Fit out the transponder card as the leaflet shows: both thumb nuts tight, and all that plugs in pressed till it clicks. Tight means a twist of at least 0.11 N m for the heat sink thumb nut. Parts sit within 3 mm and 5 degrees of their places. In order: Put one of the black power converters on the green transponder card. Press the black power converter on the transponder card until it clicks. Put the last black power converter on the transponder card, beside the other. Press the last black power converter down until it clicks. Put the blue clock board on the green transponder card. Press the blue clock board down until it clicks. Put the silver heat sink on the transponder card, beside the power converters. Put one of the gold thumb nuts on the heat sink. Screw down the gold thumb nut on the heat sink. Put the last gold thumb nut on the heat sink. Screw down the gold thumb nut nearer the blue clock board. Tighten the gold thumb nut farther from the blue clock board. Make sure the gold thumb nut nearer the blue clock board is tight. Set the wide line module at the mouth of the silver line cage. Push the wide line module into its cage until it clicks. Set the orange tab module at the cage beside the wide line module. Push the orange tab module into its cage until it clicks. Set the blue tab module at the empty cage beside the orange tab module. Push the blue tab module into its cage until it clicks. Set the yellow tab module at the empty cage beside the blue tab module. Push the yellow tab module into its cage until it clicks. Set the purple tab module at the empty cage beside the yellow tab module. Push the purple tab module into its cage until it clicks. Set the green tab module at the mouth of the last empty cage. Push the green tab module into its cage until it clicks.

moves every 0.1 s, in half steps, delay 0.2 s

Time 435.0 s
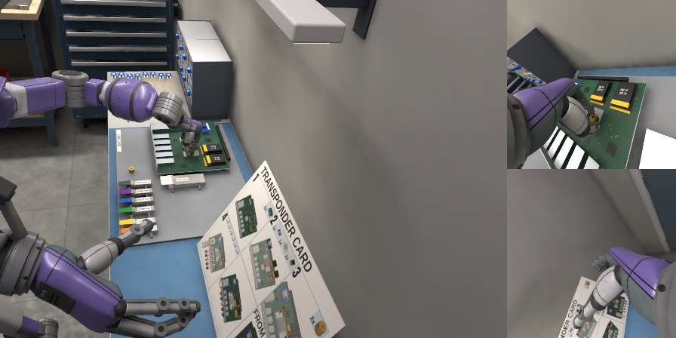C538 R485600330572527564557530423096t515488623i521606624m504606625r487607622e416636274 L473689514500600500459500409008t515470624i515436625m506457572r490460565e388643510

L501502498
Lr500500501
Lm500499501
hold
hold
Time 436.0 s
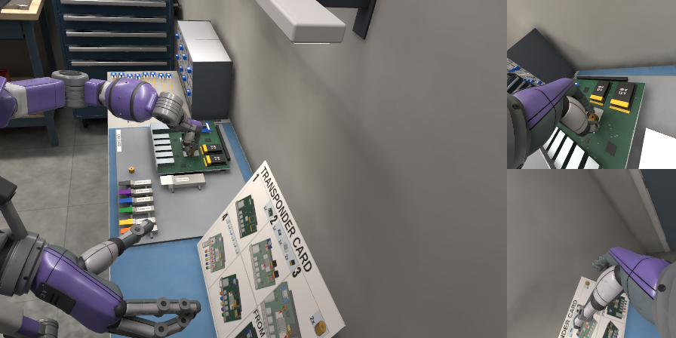C538 R485600330572527564557530423096t515488623i521606624m504606625r487607622e416636274 L473689514499600500457500410003t516466623i516441624m507456573r490459565e388643510

L500500500498582499500t505462479i508536478m500500497r500500497
L500500500498602499500t507454471i509543469r500500497e434470524
L501500498498606499500t507458475i507540473m500500497r500500497
L500500500500598500500t508461478i507537477m500500497r500500497
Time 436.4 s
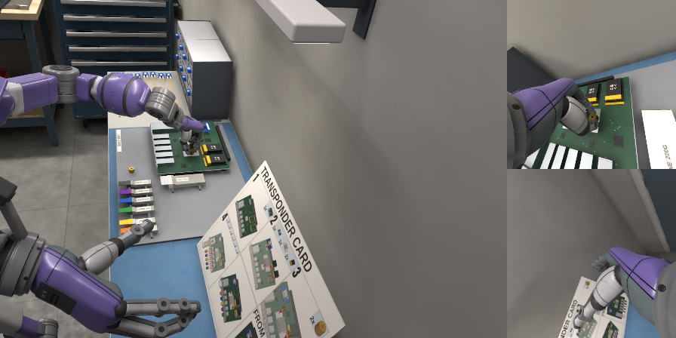C538 R485600330572527564557530424096t515488623i521606624m504606625r487607622e416637274 L473689514499600500418499442000t513464623i517442624m506456570r490460562e378639514

L499498502500588500500t509466483i506533482m500500497e489484505
L500498503498584499500t510472488i504527487m500500497r500499497
L500498503498584499500t510480492i503520492m500500497r500499497
L500500500498580499500t507487496i501512496m500500497
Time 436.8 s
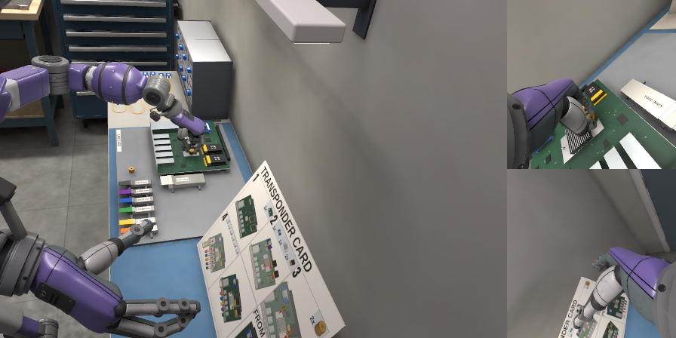C538 R485600330572526564557530423096t515488623i521606624m504606625r487607622e416636274 L473689514499600500400499508001t512465623i517442624m506456567r490459559e375636515

L501500498498556499500t505493498i499507498m500500497r500499498
L501500496500524500500t504495499i498505498
Lt503496499i499503499m500499499r500498499
Lm500499501r500499501
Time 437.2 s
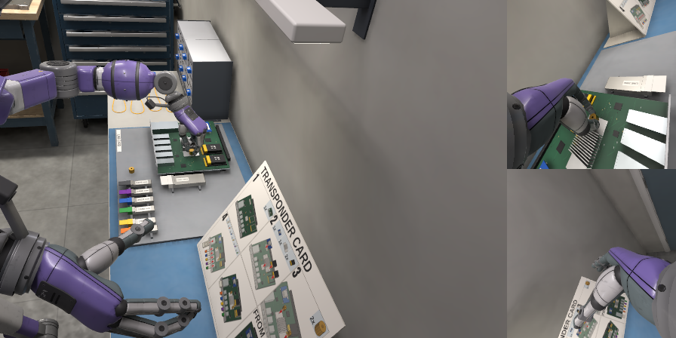C538 R485600330572527564557530423096t515488623i521606624m504606625r487607622e416636274 L473689514500600500411500546003t516466624i516441625m506456564r490458556e381639513

Lt502494499i500504499m500500501r500500501
L500500500500498500500t500498499i500502499
L500500500500494500500t499500500i501500500m500501499r500501499
L500500500500470500500t500501500i500499500m500500499
L499500502500438500500t500502500i500498500
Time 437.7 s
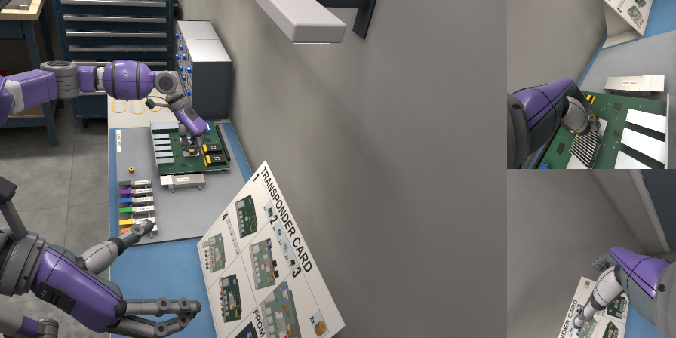C538 R485600330572527564557530423096t515488623i521606624m504606625r487607622e416636274 L473689514500600500411500545005t516468624i516440625m507456564r490458557e381639513

L499500502500420500500
L500500500500416500500
L500500500500416500500e494514498
L500500500500410500500
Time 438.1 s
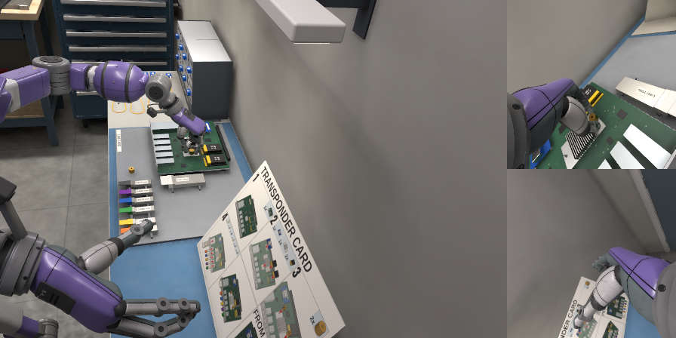C538 R485600330572527564557530423096t515488623i521606624m504606625r487607622e416636274 L473689514499600500400500494008t516469624i516438625m507456563r490458556e375636515

L502500501500400500500
L500498503501390498500
L500498503501392498500
L502498501500422500500
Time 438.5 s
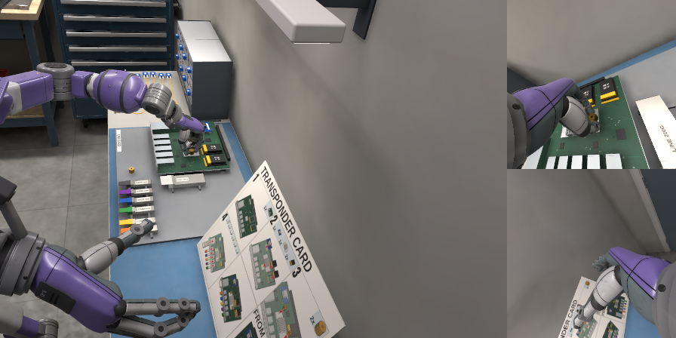C538 R485600330572527564557530423096t515488623i521606624m504606625r487607622e416636274 L473689514500600500429500429008t516469624i516438625m507456563r490458556e381642513

L500500500502466501500m500500502r500500502
Li500499500m500501505r500501505
Lm500501504r500502506
Lt499500500m500500509r500501508
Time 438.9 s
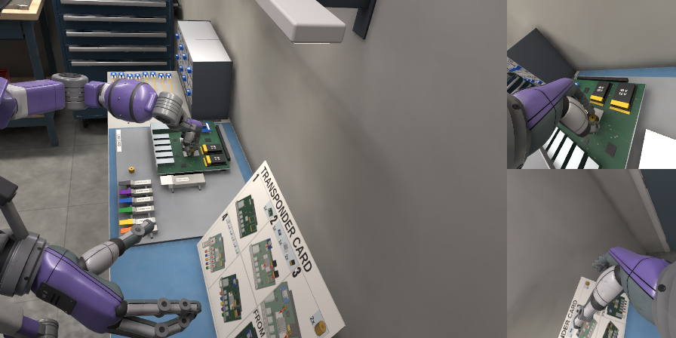C538 R485600330572527564557530423096t515488623i521606624m504606625r487607622e416636274 L473689514501600500459501409007t516469624i516438625m507456565r490458558e388645509

L501502498499502502500t500499500i500501500
Lt501481494i502518494m500500504r500500502
L500500500500504500500t500498500i500501500m500500502r500500501
L500500500500506500500t501489497i502510497m499500500
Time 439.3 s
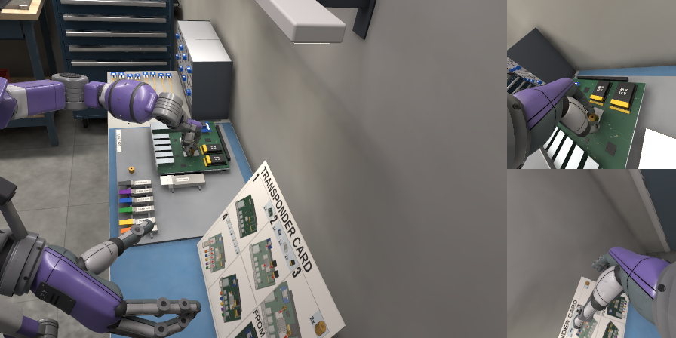C538 R485600330572527564557530423096t515488623i521606624m504606625r487607622e416636274 L473689514500600500458500409003t516466623i516440624m507456573r490460565e388645509

L500500500500532500500t504467484i506530484m500500498r500500498
L500500500500572500500t508451466i511546465m500500497r500500497
L500500500500598500500i510544466m500500497
L500500500498606499500t508455470i510543469m500500497r500500497
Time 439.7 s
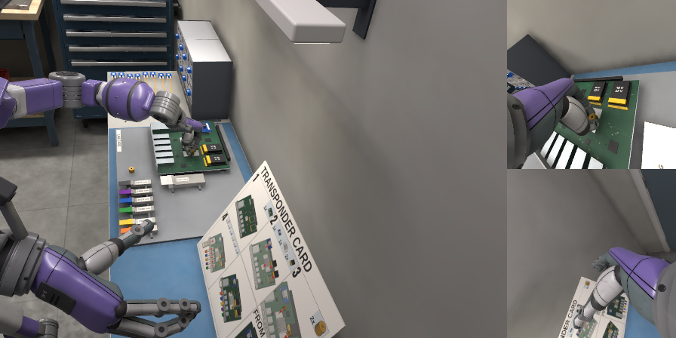C538 R485600330572527564557530424096t515488623i521606624m504606625r487607622e416636274 L473690514499600500436500424000t515464623i516441624m506457572r490460564e383643512

L502498501498600499500t507459475i510542472m500500497r500500497e464472513
L504498501498594499500t507461476m500500497
L504498501498590499500t506462477i509541475m500500497r500499497
L503498500498588499500t505464480i508538478m500500497
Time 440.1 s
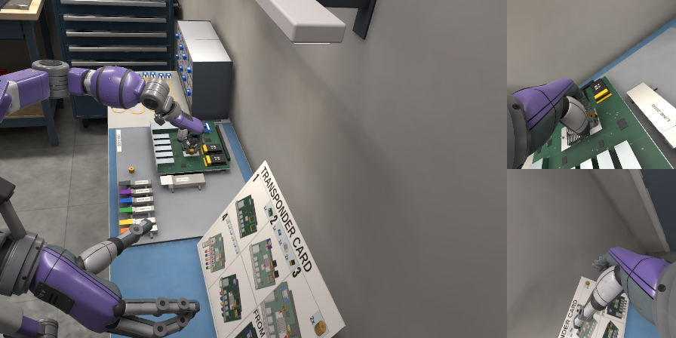C538 R485599330572526564557530424096t515488623i521606624m504606625r487607622e416636274 L472690514499600500401499487000t515462622i516440624m507456568r490460560e374638515

L504498498498584499500t505467482i508536481m500500497r500499497
L504498498498562499500t504469484i507534482m500500497
L502498497498528499500t504470485i506532484m500499498r500499498
Lt503473488i505527488m500499498
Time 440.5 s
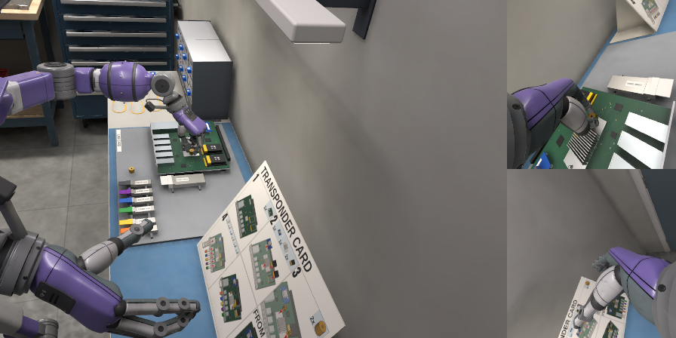C538 R485600330572527564557530423096t515488623i521606624m504606625r487607622e416636274 L473690514500600500410500543000t516464623i516441624m507456565r490459557e380640513

Lt502479492i503521492r500499499
Lt502485495i502515495
Lt501493498i501507498
L501500498500496500500t501499500i501500500m500500501
L500500500500472500500t501500499i501499499
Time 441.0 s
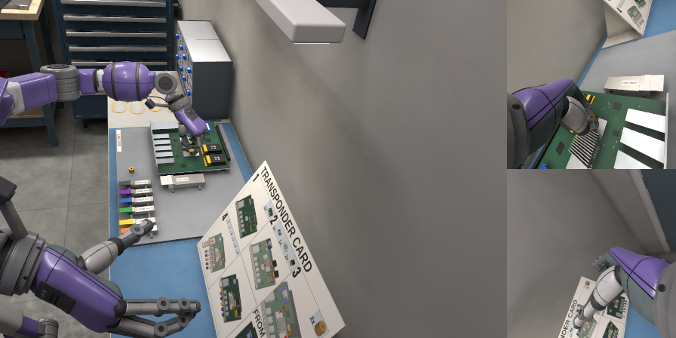C538 R485600330572527564557530423096t515488623i521606624m504606625r487607622e416636274 L473689514500600500411500546002t515466624i516441625m507455563r490457556e381641513

L500502500502440501500t500500499i500498499
L500502500500420500500t501500499i500498500e465480512
L500500500498416499500
L500498500498414499500t501498500m499501511r500502510e492516497
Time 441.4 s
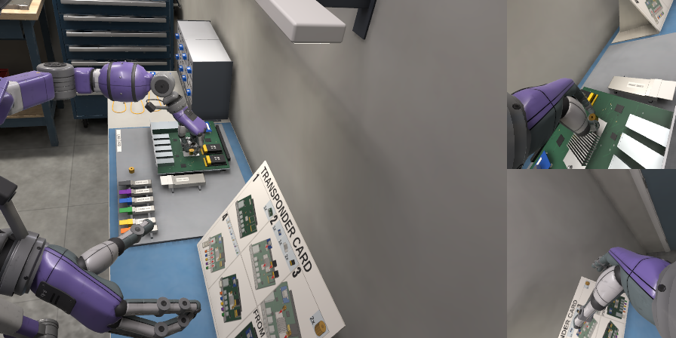C538 R485600330572527564557530423096t515488623i521606624m504606625r487607622e416636274 L473690514499600501402499518006t515468623i516439624m507455563r490457556e375638514

L500498500500408500500t501489497i501509497m500501508r500502508
L499502502500398500500t500503501i499499500m500500505
L502500501500392500500i498497501m500500502r500500503
L500500503500390500500t500506502m500500502
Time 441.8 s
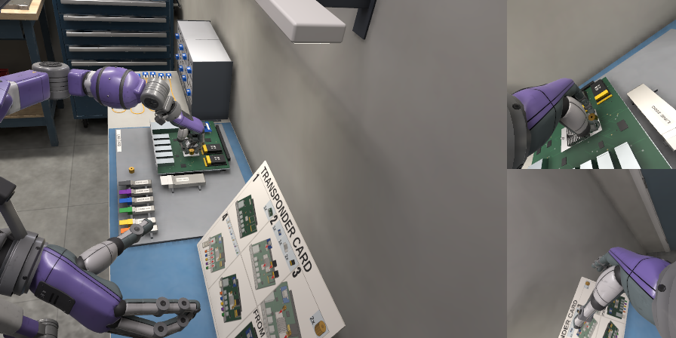C538 R485600330572527564557530423096t515488623i521606624m504606625r487607622e416636274 L473689514500600500411500454002t515465623i516439624m506457571r490459563e377642513

L500500503502420501500t500503501
L500500500502466501500t500501500m500500502
Li500501500
hold
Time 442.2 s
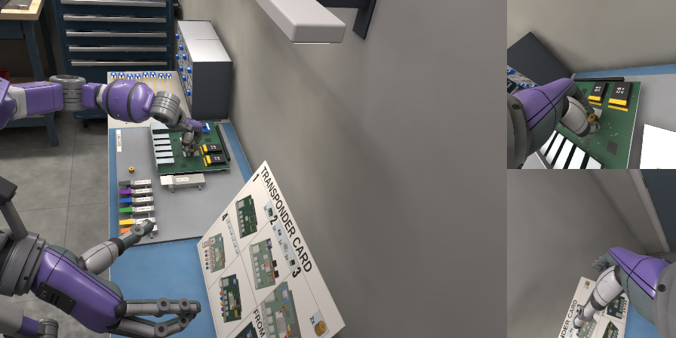C538 R485600330572527564557530423096t515488623i521606624m504606625r487607622e416636274 L473689514501600500457500410010t515471625i515435626m507457573r490459566e388647509

Lt500499500i500502500
Lt500498499i500503499
L500500500499502502500t502480494i504520493m500500498r500500499
L497500500500504500500t500498500i500502500m500499500r500500501
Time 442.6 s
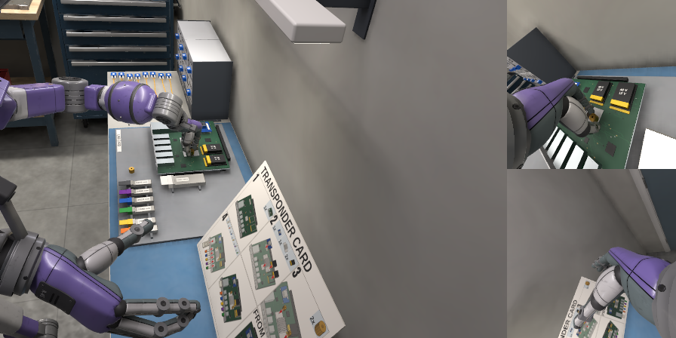C538 R485600330572527564557530423096t515488623i521606624m504606625r487607622e416636274 L473689514500600500459500409008t515470624i515437625m507457574r490459566e388647508

L499500502500506500500t501486495i502516494m500500499r500500499
L500500500500532500500t505465482i507536479m500500497r500500497
L500502500500572500500t508452467i512546464
L498500499500598500500t506457473i510542470m500500497r500500497
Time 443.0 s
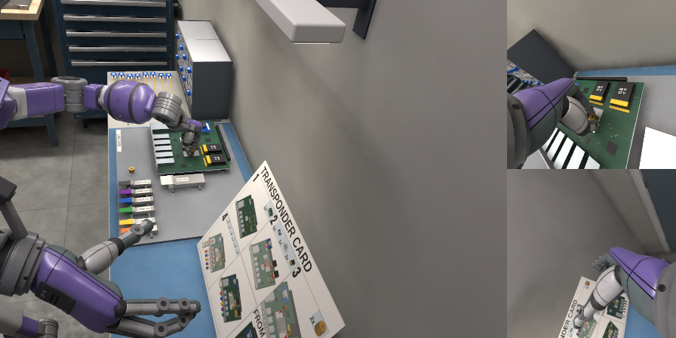C538 R485600330572527564557530423096t515488623i521606624m504606625r487607622e416636274 L473689514500600500449500414001t516465623i516442624m507457573r490459565e386646510

L498500499500604500500t505459476i509540474m500500497r500500497
L503500500500602500500t504465481i509539477m500500497e462470515
L503500500498592499500t504467483i508538479m500500497r500500497
L502500501498590499500t504471486i507533483m500500497r500499497
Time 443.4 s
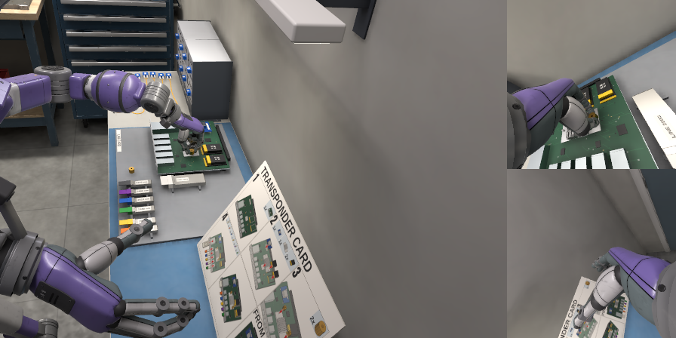C538 R485600330572527564557530424096t515488623i521606624m504606625r487607622e416637274 L472690514499600501404499471000t515463622i516440624m507456569r490459561e375641514

L500500500498586499500t503476490i506528487m500500497
L501500498500586500500t502481493i504522491m500500497r500499498
L500500497500562500500t501487495i503516494m500500497r500499498
L500500497500528500500t501491497i502511496m500499498
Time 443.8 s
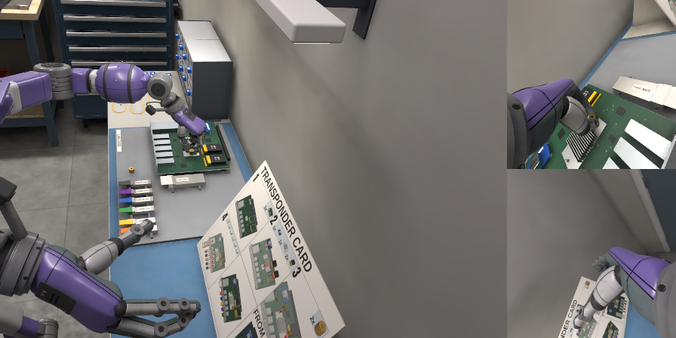C538 R485600330572527564557530423096t515488623i521606624m504606625r487607622e416636274 L473689514500600500406500535001t515465623i516441624m507456565r490458557e379641513

Lt501493498i501508498r500499499
Lt501491498i501510497
Lt502487496i502513495
Lt501494498i501506498
L500500500500496500500t501500500i501500500
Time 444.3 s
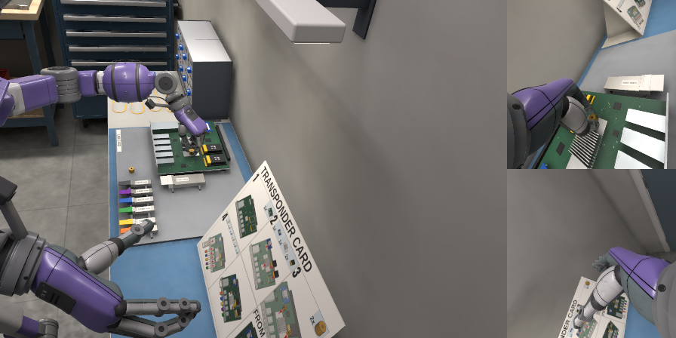C538 R485600330572527564557530423096t515488623i521606624m504606625r487607622e416636274 L473689514500600500411500546003t515466624i516441625m507455563r490457556e381642512

L500500500500470500500t500501500i500499500
L499502502500438500500t500502500i500498500
L497500500500418500500
L500500500500414500500e478500504
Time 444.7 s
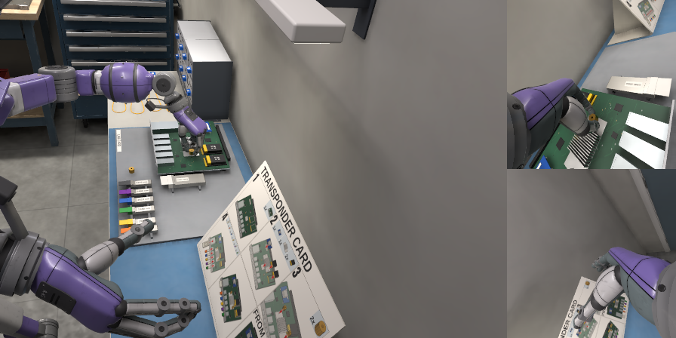C538 R485600330572527564557530423096t515488623i521606624m504606625r487607622e416636274 L473690514500600500403500525006t515468624i516439625m507455563r490457556e377641514

L500500500500412500500e495520497
L502500501500404500500
L500500503500394500500i500502499
L500498503501392498500
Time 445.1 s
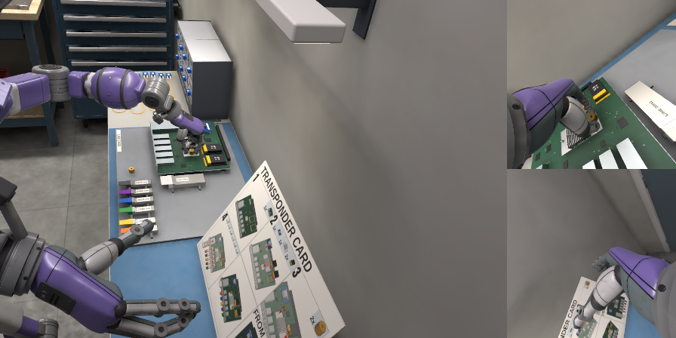C538 R485600330572527564557530423096t515488623i521606624m504606625r487607622e416636274 L473690514499600500408499460007t514469624i516438625m507455563r490457556e376644513

L500498500501392498500
L500498500500426500500
L500500500502470501500
hold
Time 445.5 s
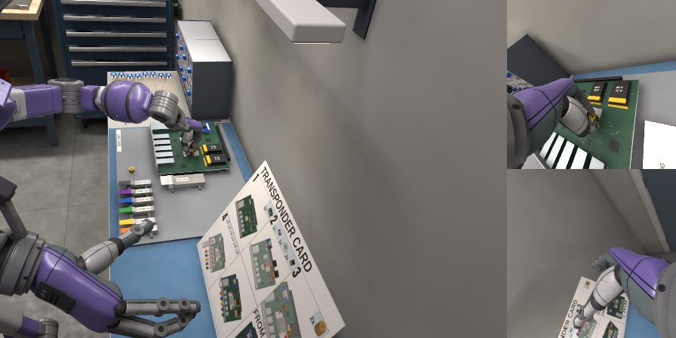C538 R485600330572527564557530423096t515488623i521606624m504606625r487607622e416636274 L473689514501600499456500410007t515469624i516439624m507455563r490457556e387650508

hold
L501500498
hold
hold
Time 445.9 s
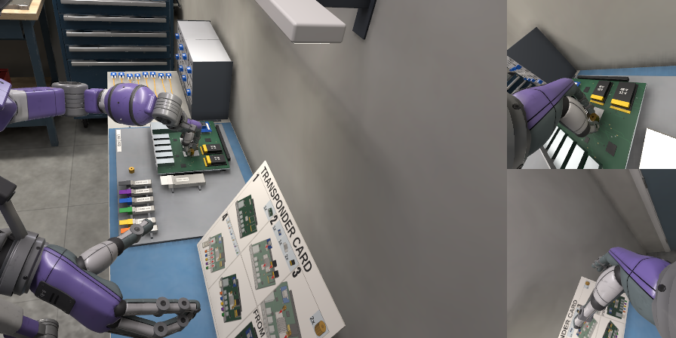C538 R485600330572527564557530423096t515488623i521606624m504606625r487607622e416636274 L473689514500600500459500409006t515469624i516439624m507455563r490457556e388650508

Li500500501
Lt501500501i499496501m500501508r500502507
L500500500t501498500i500501500m499501511r500503510
L500500500500502500500t503479493i503520492m499501508r500502507
L500500500500504500500t500499500i499500500m499500505r500500504
L500500500500506500500t500494499i500505499
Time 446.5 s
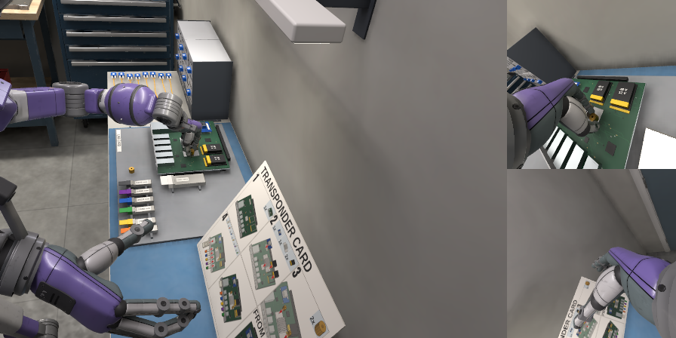C538 R485600330572527564557530423096t515488623i521606624m504606625r487607622e416636274 L473689514500600500458500409005t515467624i516438625m506457571r490460563e388650508

L500500500500536500500t503474489i505524489m500500499r500500499
L500500500499576502500t506458475i509540475m500500497r500500497
L500500500500600500500t506458475i509539474
L500500500498604499500t505463480i508536479m500500497r500500497
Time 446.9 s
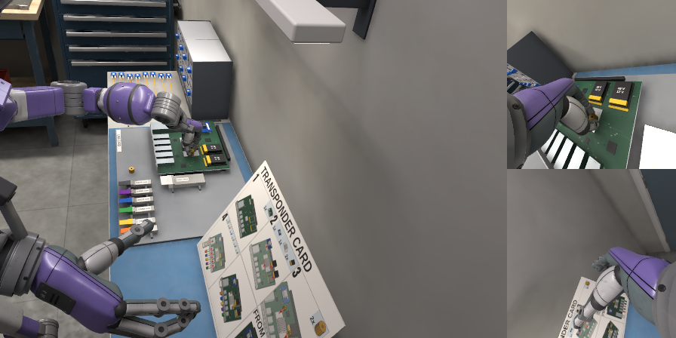C538 R485600330572527564557530424096t515488623i521606624m504606625r487607622e416636274 L473690514499600500441500420001t515464623i516441624m506457573r490460565e382648510

L500498500498602499500t504467483i507533482m500500497r500500497e464466516
L501498498498594499500t503472487i505529486m500500497
L500500500498592499500t502479491i504522491m500500497r500499497
L500500500498590499500t502485495i502515495m500500497
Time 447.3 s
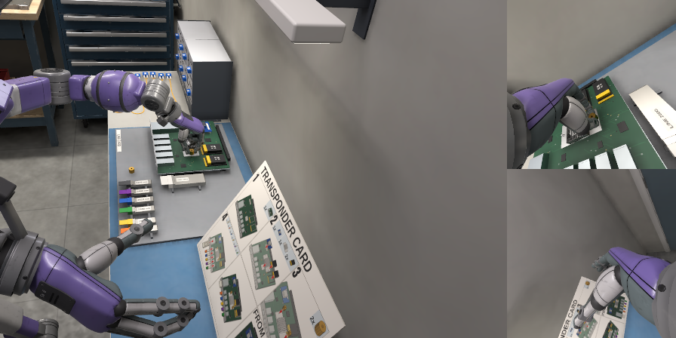C538 R485599330572526564557530424096t515488623i521606624m504606625r487607622e416636274 L473690514499600500402499482000t515464623i516441624m506456569r490459561e374642514

L501498498501584498500t502490497i500510496m500500497r500499497
L502498497500554497500t502494498i500508497m500500497
L501500498500522500500t502495499i501505499r500499498
L501498498500504500500t502493498i501505499m500499498
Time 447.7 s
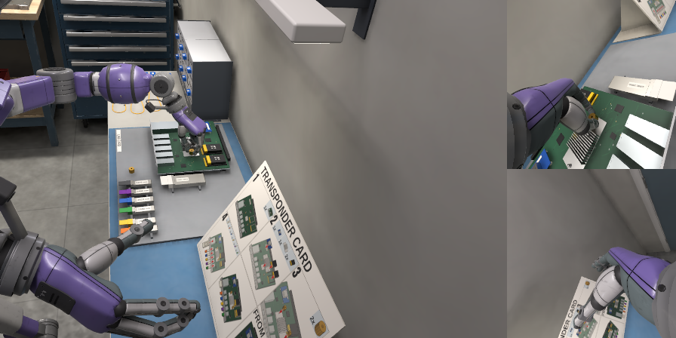C538 R485600330572527564557530423096t515488623i521606624m504606625r487607622e416636274 L473689514500600500410500543002t515465624i516441625m506456566r490458557e381644512

Lt502486496i502512496m500499500r500499500
Lt502487496i502511496
L500500497500498500500t500496499i500503499
L498500499502492501500t500501500i500499500m500501500r500501500
L500500500502462501500t500502500i500498500
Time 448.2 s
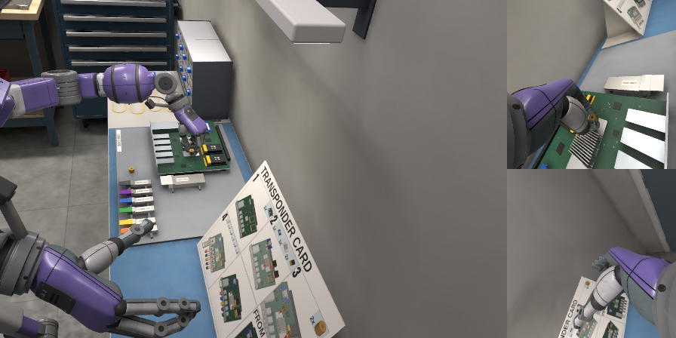C538 R485600330572527564557530423096t515488623i521606624m504606625r487607622e416636274 L473689514500600500411501546003t515466624i516441625m506455564r490457556e381644512

L500502500500430500500t500502500i500498500
L498502499500414500500
L500500500500412500500e483510500
L502500501498408499500
